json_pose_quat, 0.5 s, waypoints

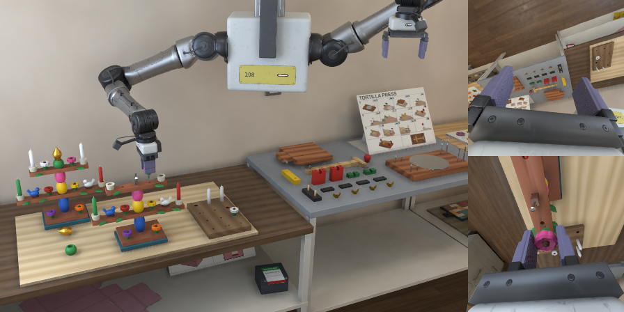R 359 -396 289, -1 0 -100, -87 -49 1, 32. L 405 414 719, 0 0 -100, 0 -100 0, 94. Base. Camera 1999 90 1037, -92 -10 -39, -11 99 0
{"right": {"position": [0.359, -0.396, 0.289], "rotation": [0.001, 0.862, -0.506, -0.004], "gripper": 0.032}, "left": {"position": [0.405, 0.414, 0.719], "rotation": [0.000, -1.000, 0.000, 0.000], "gripper": 0.094}, "base": [0.000, 0.000, 0.000]}

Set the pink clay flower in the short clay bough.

{"right": {"position": [0.365, -0.392, 0.279], "rotation": [0.006, 0.862, -0.506, -0.001], "gripper": 0.029}}
